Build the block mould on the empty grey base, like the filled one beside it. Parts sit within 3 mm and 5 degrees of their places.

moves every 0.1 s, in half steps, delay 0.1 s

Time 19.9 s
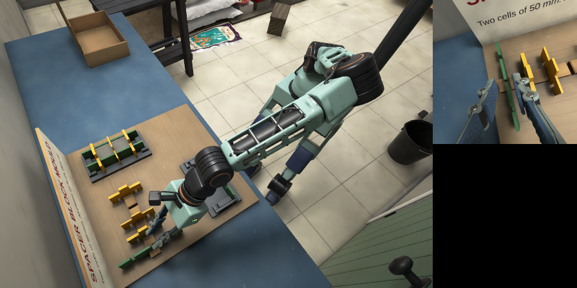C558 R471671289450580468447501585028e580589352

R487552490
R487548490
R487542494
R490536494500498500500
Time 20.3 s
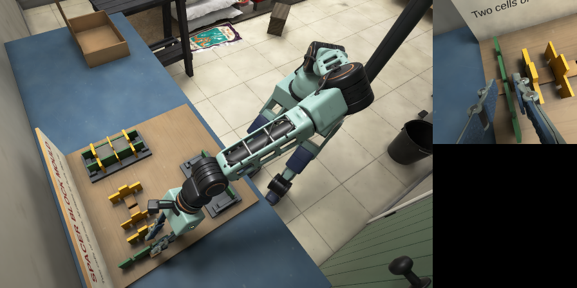C558 R469681287450581468447501585028e576595350

R495520497
hold
hold
R501500498500500500472
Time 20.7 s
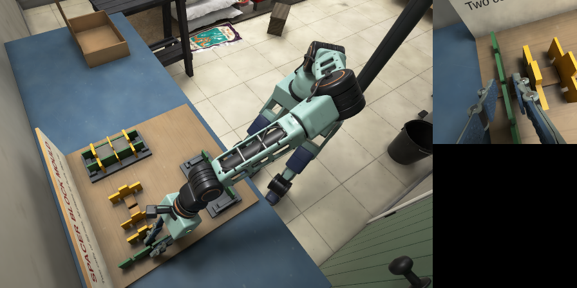C558 R468686286450581468446501584028e574598350

hold
R500500500
hold
hold
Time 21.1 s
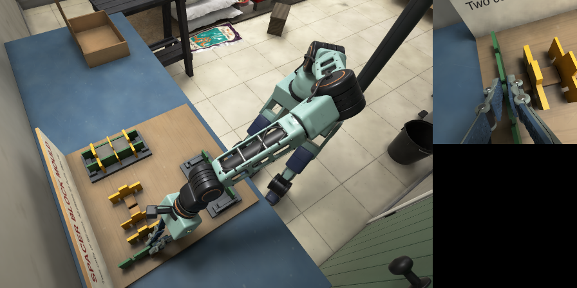C558 R468686286450581468446501584006e574598349

hold
hold
hold
R502476501
R507450504
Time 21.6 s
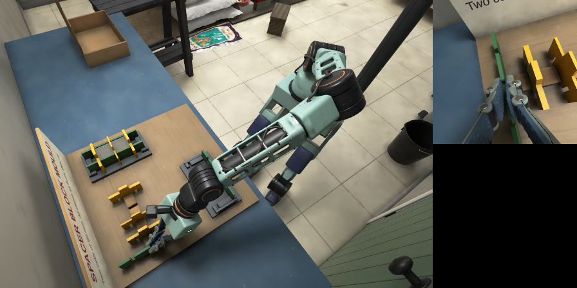C558 R468686286451581468446501584006e574598350

R522426514
R539420529
R548430537500496500500e550432529
R542446542500490500500
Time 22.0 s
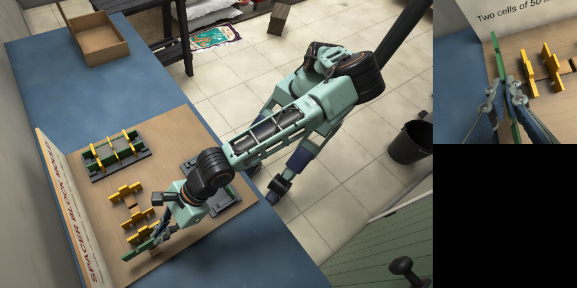C558 R474671290450580467446501584006e580589353

R531468541500478500500
R523482535501466498500
R518490535503462499500
R519494538503460499500
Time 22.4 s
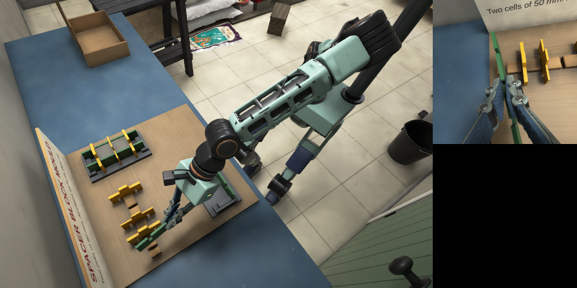C558 R480665298458581459431500572006e582574364

R521496539501460498500
R518496539501462498500
R518496539502462501500
R519496538502460501500
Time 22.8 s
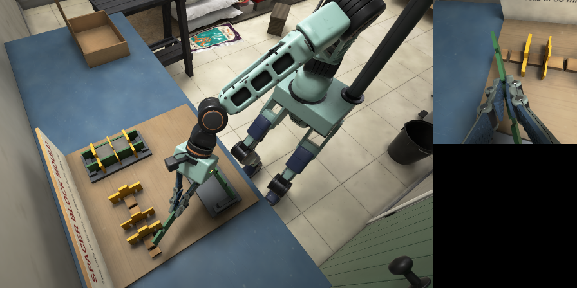C558 R484665306471581449413500549006e573565377

R518496539500460500500
R518498544501460498500
R521496546501460498500
R522496549502462501500
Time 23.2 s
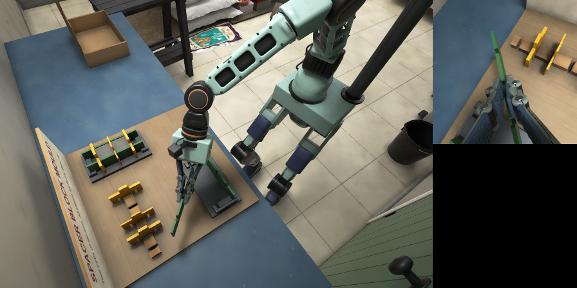C558 R488664315488582444402500521006e566562385

R521498550502462501500
R521498550501460498500
R523500550501460498500
R523504550503462499500
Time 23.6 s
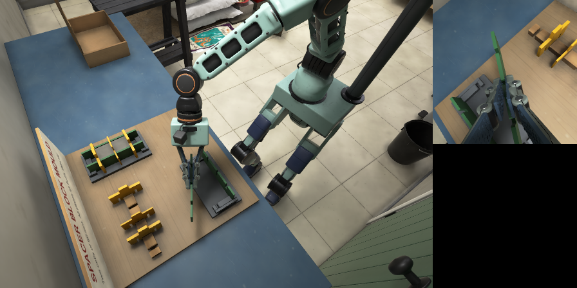C558 R492664325502582443400500495006e562562391

R521510541503462499500
R518518532501462498500
R515528521500460500500
R512534515500462500500e468532480
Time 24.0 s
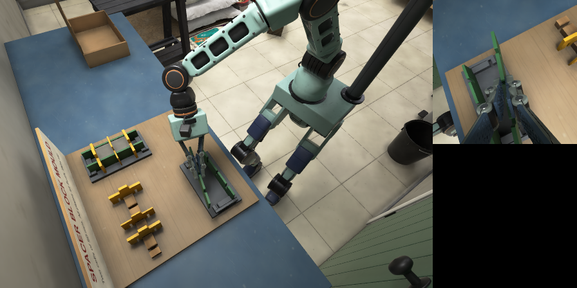C558 R496667334519583447406500467006e556564392

R509536508500472500500e473530479
R507534504500482500500e480522487
R503518502
hold
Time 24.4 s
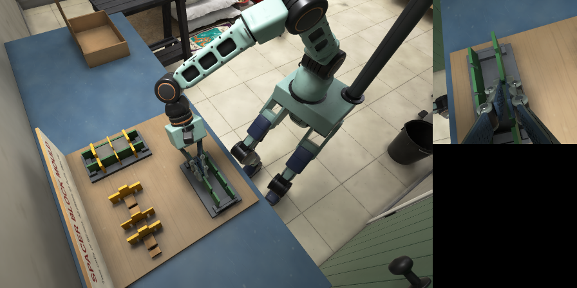C558 R499675336530583453416500446006e550570389

hold
hold
R500502500502500501500
R500506500
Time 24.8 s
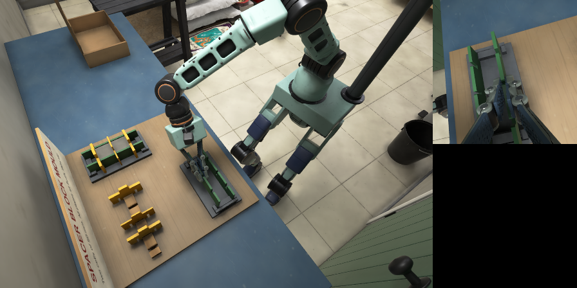C558 R499675336530583453416500446006e550571389

R500510500502500501500
R500512500
R502512497
R503510495
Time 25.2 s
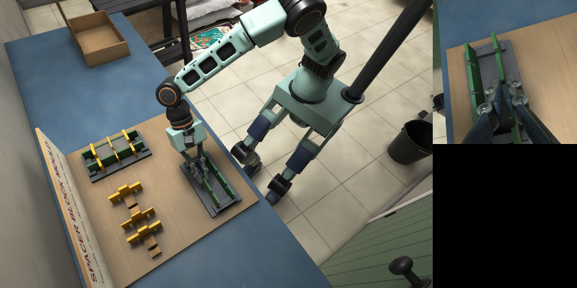C558 R499678336529584454416500446006e549571388

R502508497498500499500
R500508500497500498500
R499510502493500496500
R498510503493500496500
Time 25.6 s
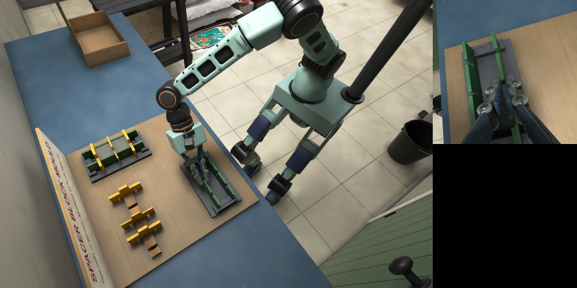C558 R499681335530583453416500446006e548573387

R498506503495500497500
hold
hold
R500498500
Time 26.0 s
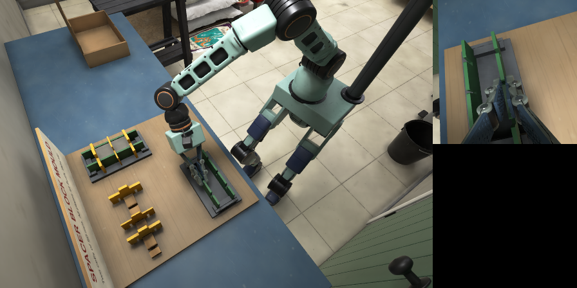C558 R499682336532581450416500446006e546574388

R500500500500500500522
hold
hold
hold
hold
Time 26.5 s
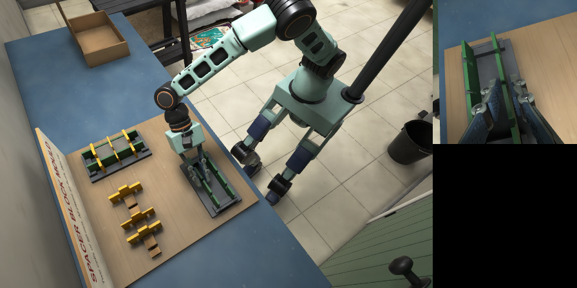C558 R499682336532581450416500446018e545574388

hold
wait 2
R501476503
R499452502502502501500
R490444496502506501500
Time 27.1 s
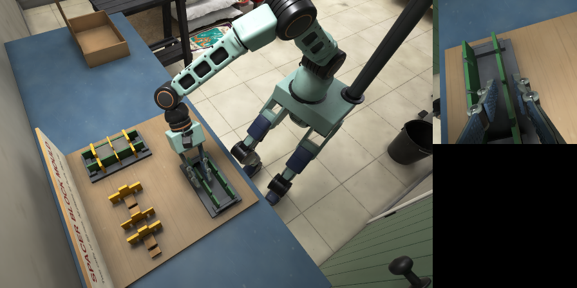C558 R499680336532581450416501446028e546573389

R482450491500512500500
R479466489500524500500
R481482486500534500500
R478494482500536500500
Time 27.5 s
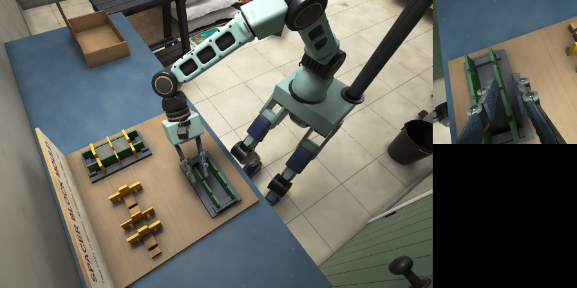C558 R495670334526581448411500455028e551569391

R474496481500538500500
R471498482500538500500
R474498481500538500500
R473500479500538500500
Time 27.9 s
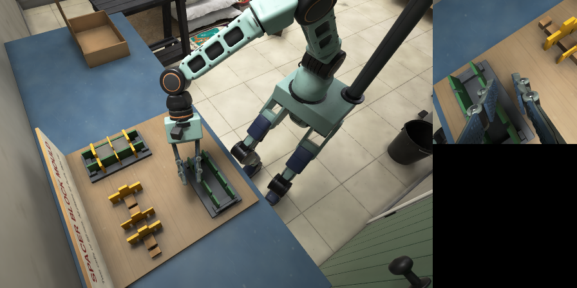C558 R490669331511581443402501482028e555566391

R473498479500538500500
R470498479501538503500
R469498478501538503500
R466498474500538500500
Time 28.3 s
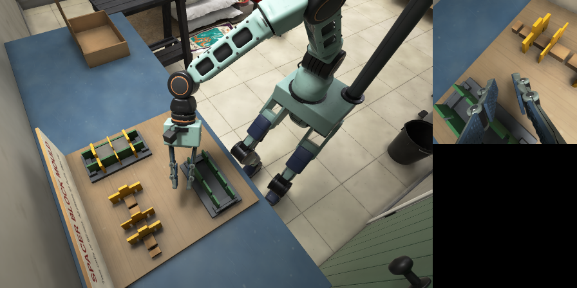C558 R484668326495581442401501510028e559564389

R463498472500538500500
R462498474500538500500
R462496474502538501500
R462498474501536503500
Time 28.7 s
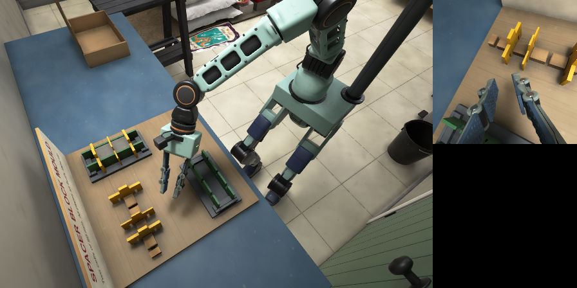C558 R476668320479581446407501538028e562565385

R463502472499538502500
R462504474500538500500
R461506476502538501500
R461510476502538501500
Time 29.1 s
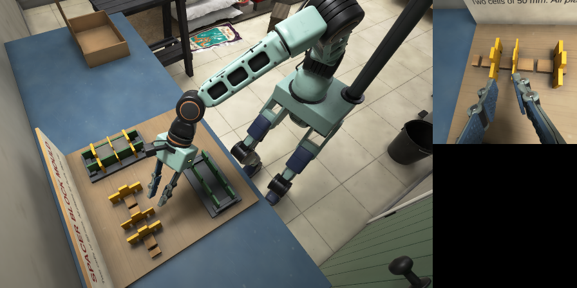C558 R468668315465581454421501562028e565570376

R464510478499538502500
R468510480499534502500
R474508484499528502500
R484504492500516500500
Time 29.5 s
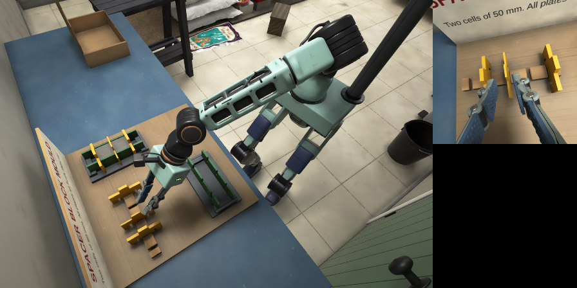C558 R461670310455582464439501579028e569579364

hold
hold
hold
R495514492501500503500
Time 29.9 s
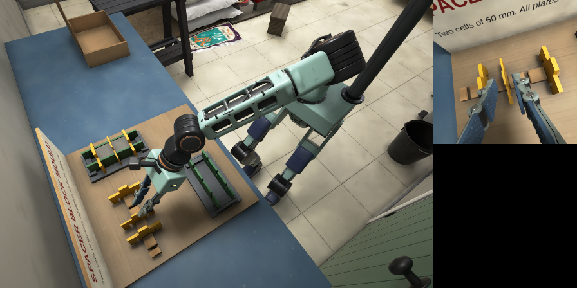C558 R458671309451582469447501585028e569583361

R489528488
R487538487499500502500
R486536492
R490534494
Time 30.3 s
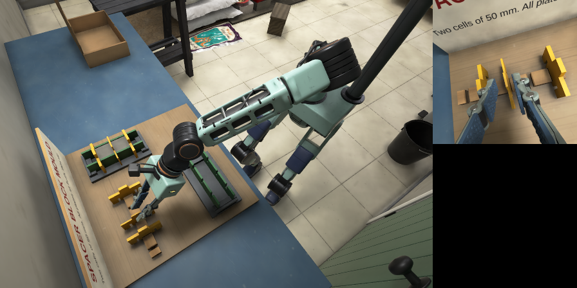C558 R456676307450581469447500585028e567586359

R491528495
R495516497
hold
R500500500
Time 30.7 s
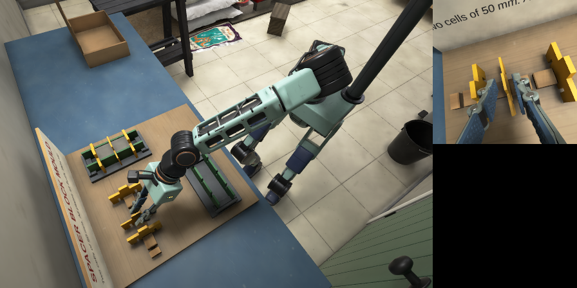C558 R455682306450581469447500585028e564590358

R502500501500498500472
hold
R500500500500500500500
hold
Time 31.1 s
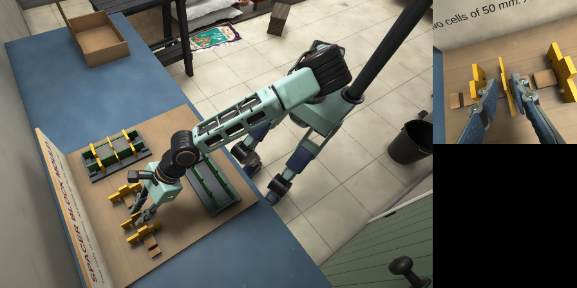C558 R455682306450581468446500584022e564590358

hold
R500500500
hold
hold
R502478501
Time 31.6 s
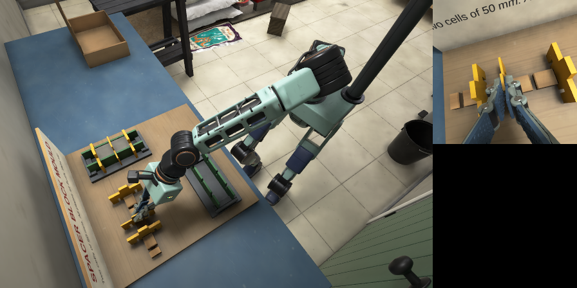C558 R455682306450581468446500584004e564590358

R505454503
R519432514e534464509
R538428526
R559428534
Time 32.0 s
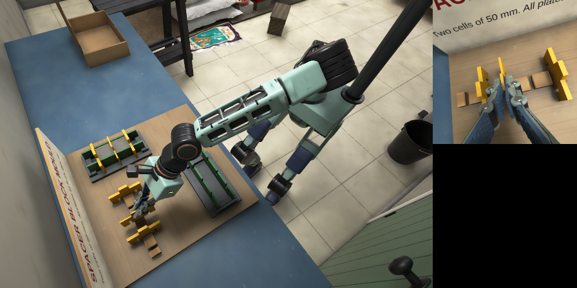C558 R456674307450581468446500584004e568585359

R571436544
R582460551
R590480556
R595492556
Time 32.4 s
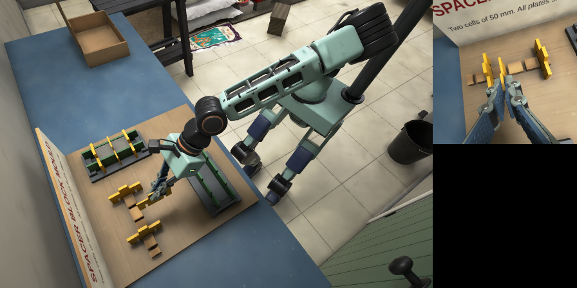C558 R471661316450580468446500584004e582570368

R595494556499500497500
R595496556499498497500
R592498557
R587504554
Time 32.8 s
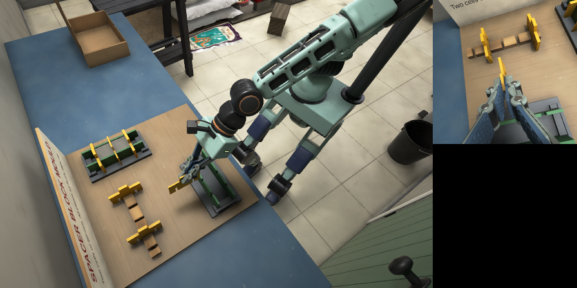C558 R491659328450580467446501584004e595557382

R578512546
R549522531
R526528516
R507520504
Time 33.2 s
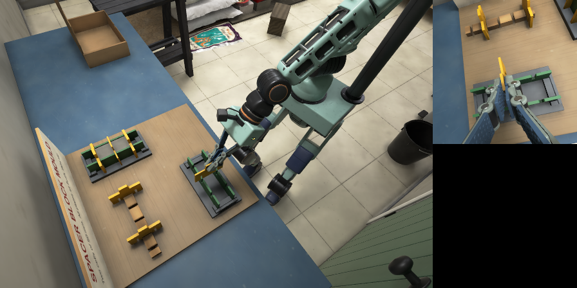C558 R507661338451580467445501584004e602551395

hold
hold
R500500500
R500500500
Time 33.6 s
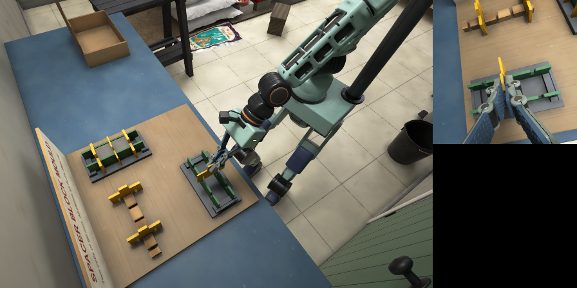C558 R508664338451581467445501584004e601551395

hold
R499502502
R496508502
R496520502
R499530502
